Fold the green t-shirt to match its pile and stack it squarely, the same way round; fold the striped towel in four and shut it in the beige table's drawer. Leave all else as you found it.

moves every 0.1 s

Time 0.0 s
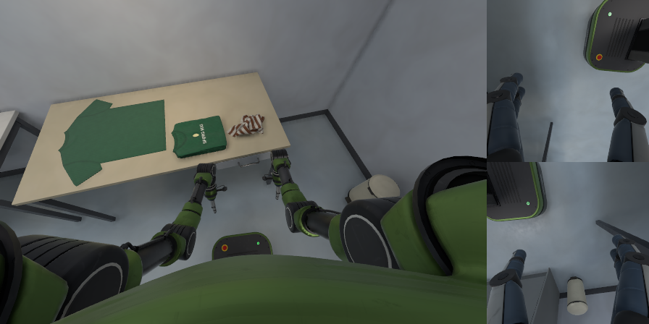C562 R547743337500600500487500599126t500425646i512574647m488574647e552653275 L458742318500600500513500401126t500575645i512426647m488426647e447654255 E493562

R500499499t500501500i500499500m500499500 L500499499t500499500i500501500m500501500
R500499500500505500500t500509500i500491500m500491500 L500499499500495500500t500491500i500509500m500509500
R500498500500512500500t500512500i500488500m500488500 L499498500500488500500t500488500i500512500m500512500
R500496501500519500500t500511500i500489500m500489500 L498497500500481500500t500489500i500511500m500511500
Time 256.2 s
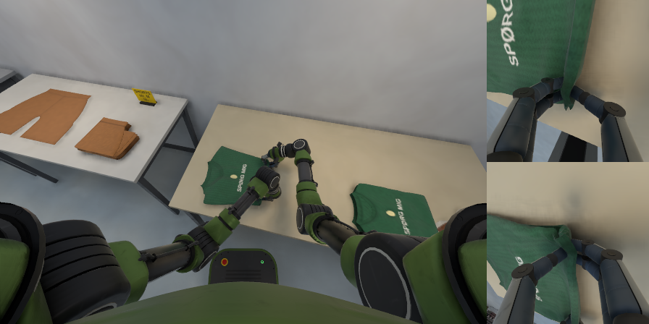C558 R534709376467594508592534479000t500492642i512509645m488509645e561648283 L522709325467594508592534479002t500509642i512490645m488490645e465654262 E500557

hold
R501499499
hold
hold
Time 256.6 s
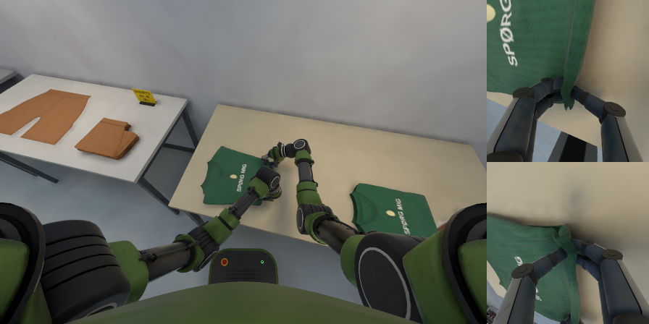C558 R534709376467594508592534479000t500492642i512509645m488509645e560648283 L522709325467594508592534479002t500509642i512490645m488490645e464654262 E500557

hold
L499501499
L499503499t500478488i500519490
L500503499t500485493i500513494m500514494
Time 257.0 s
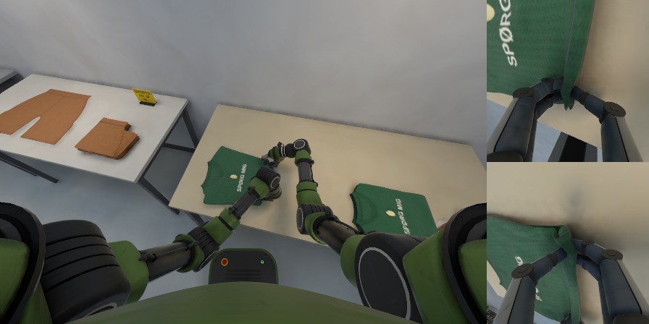C558 R534709376467594508592534479000t500492642i512509645m488509645e560648283 L522709325467594508592534479002t500509642i512490645m488490645e465654262 E500557

L501502498t500499500i500501499m500501499
L502501498t500511503i500490501m500490501
L503500498t500511503i500491501m500492501
L503500498t500517503i500486501m500486501
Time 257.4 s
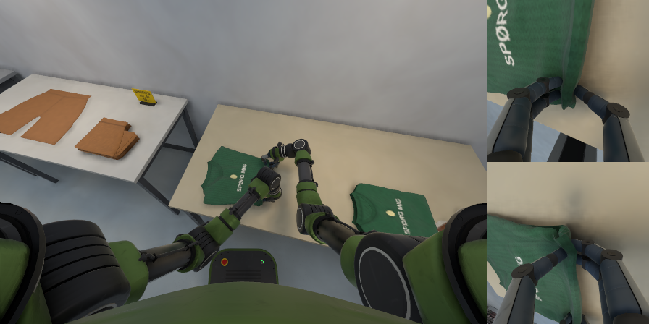C558 R534709376467594508592534479000t500492642i512509645m488509645e560648283 L523710325467594508592534479019t500519645i512482646m488482646e465654262 E500557

L503499498t500510502i500494501m500494501
L503499498t500509500i500492500m500492500
L503499498t500503500i500496500m500496500
L503499498t500505500i500493500m500493500
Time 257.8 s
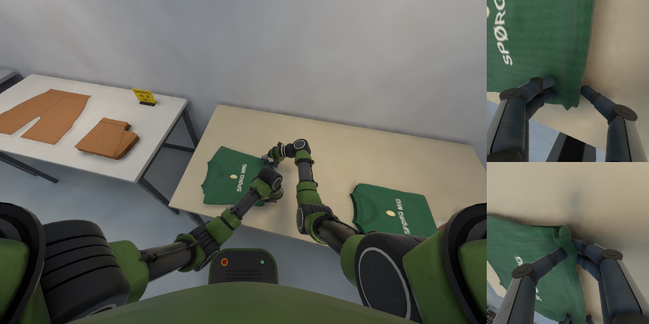C558 R534709376467594508592534479000t500492642i512509645m488509645e560648283 L524710325467594508592534479037t500529646i512474647m488474647e466653262 E500557

L503498499t500503500m500495500
L502491499
L502483499
L501476498
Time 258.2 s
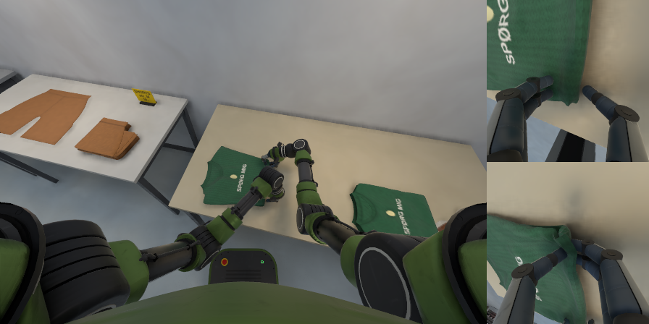C558 R534709376467594508592534479000t500492642i512509645m488509645e560648283 L525707324467594508592534479044t500531646i512470647m488470647e466653262 E500557

L501473498
L501472498
L500473500500499500500
L490481505501494499500
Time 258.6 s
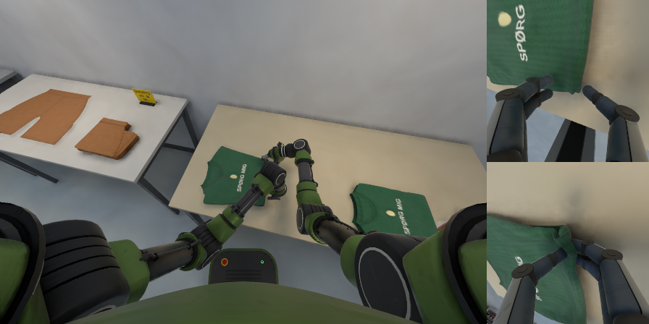C558 R534709376467594508592534479000t500492642i512509645m488509645e560648283 L526698324467594508592534480044t500531646i512470647m488470647e467653263 E500557

L479489510501488498500
L470496514502483496500
L466498515503481496500
L465498516503480496500
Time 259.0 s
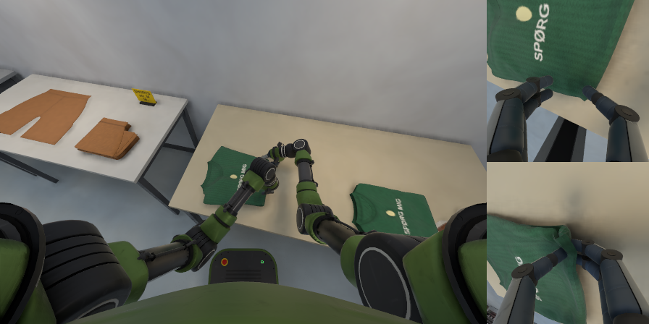C558 R534709376467594508592534479000t500492642i512509645m488509645e560648283 L516696329470595504595530498044t500531646i512470647m488470647e463654262 E500557

L465498516503480496500
L466498516503480496500
L466499516503481496500
L466499516503481496500
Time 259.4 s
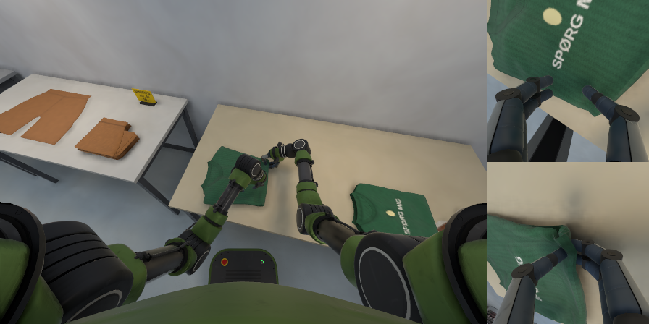C558 R534709376467594508592534479000t500492642i512509645m488509645e560648283 L505696335474597501595526520044t500531646i512470647m488470647e458655260 E500557

L466499516503481496500
L466499516503481497500
L466499516503481497500
L466499516503481497500
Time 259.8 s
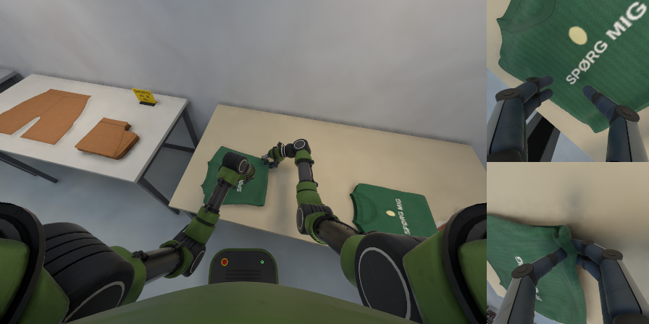C558 R534709376467594508592534479000t500492642i512509645m488509645e560648283 L494696340478598498589521541044t500531646i512470647m488470647e454656258 E500557

L466499516503480496500
L466499516503480496500
L466498516503480496500
L466498516503481496500
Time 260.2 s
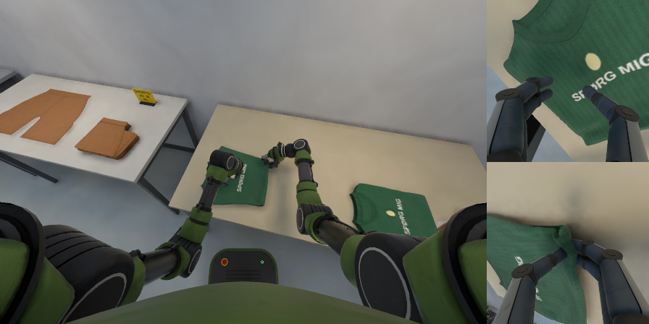C558 R534709376467594508592534479000t500492642i512509645m488509645e560648283 L483695346484599497578515561044t500531646i512470647m488470647e451656257 E500557

L467498516503481496500
L467499516503481496500
L467499516503481496500
L466499515503481497500
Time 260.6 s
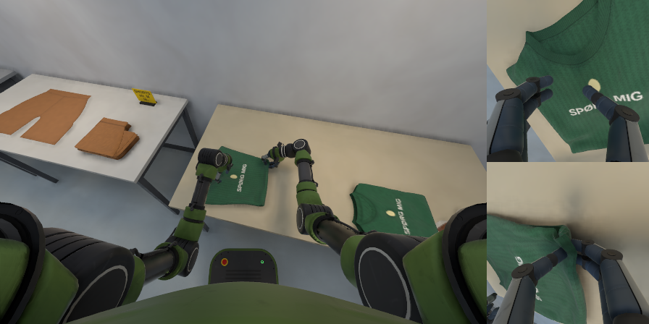C558 R534709376467594508592534479000t500492642i512509645m488509645e560648283 L473695351489599497563509577044t500531646i512470647m488470647e449657257 E500557

L466499515503481497500
L466499515503480496500
L466499516503480496500
L466498516503480496500
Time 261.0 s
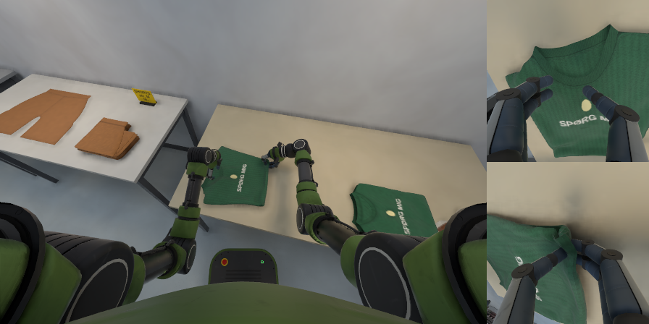C558 R534709376467594508592534479000t500492642i512509645m488509645e560648283 L461695357495600498544504590044t500531646i512470647m488470647e447657258 E500557

L466498516502481496500
L467498516503481496500
L468499515503482497500
L477499510502487498500
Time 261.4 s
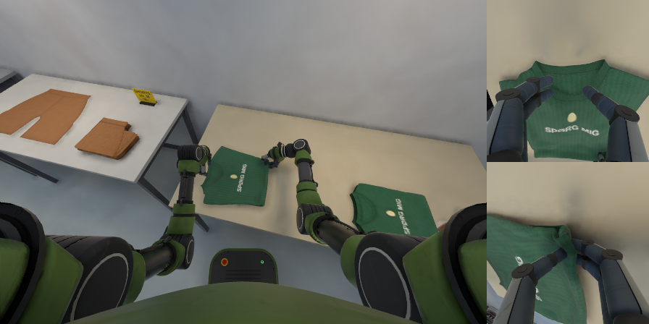C558 R534709376467594508592534479000t500492642i512509645m488509645e560648283 L451695362500600500524500597044t500531646i512470647m488470647e446656260 E500557

hold
hold
hold
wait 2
R499499499 B501502498
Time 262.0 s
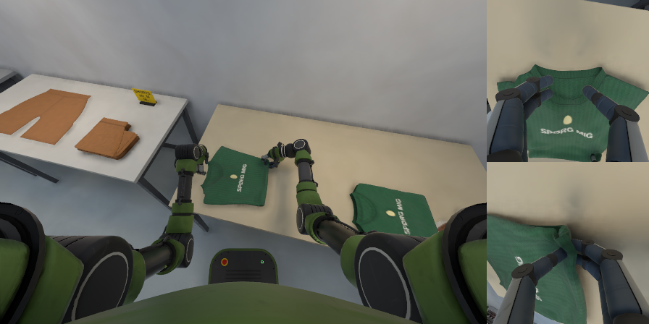C558 R534709376467594508592534479000t500492642i512509645m488509645e560648283 L449695363500600500521500598044t500531646i512470647m488470647e445656261 E500557

R499499498500499500500 B502503496
R498499498 B503505494
R497500497500498500500 B504506493
R496500496500498500500 B505507491
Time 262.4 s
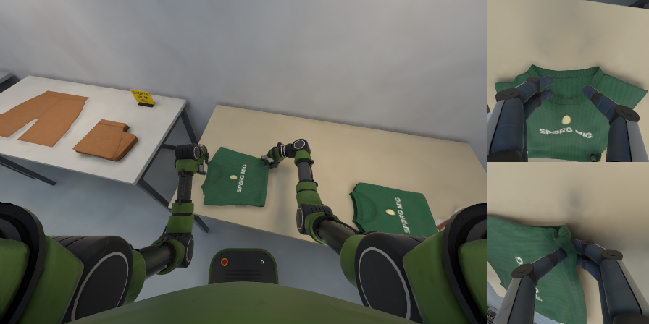C558 R534709376467594508592534480000t500492642i512509645m488509645e560648283 L449695363500600500521500598044t500531646i512470647m488470647e445656261 E500557

R495499496500497500500 B505508489
R496499495500497500500 B506510487
R496499495500496500500 B507511486
R495499494500496500500 B508512485
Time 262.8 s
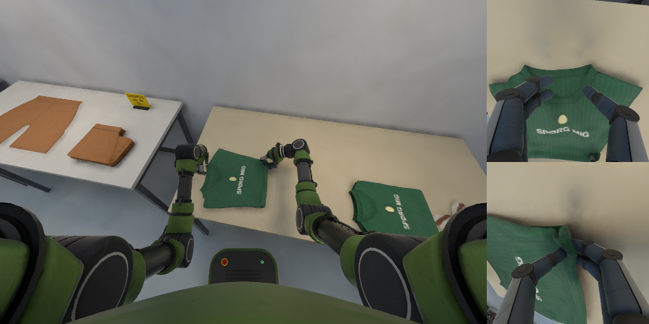C558 R532709375467594506593534483000t500492642i512509645m488509645e559648283 L449695363500600500521500598044t500531646i512470647m488470647e445656261 E500557

R494500494500496500500 B508512484
R494499494500496500500 B508513483
R494499493500496500500 B509514482
R494499492500496500500 B509515482
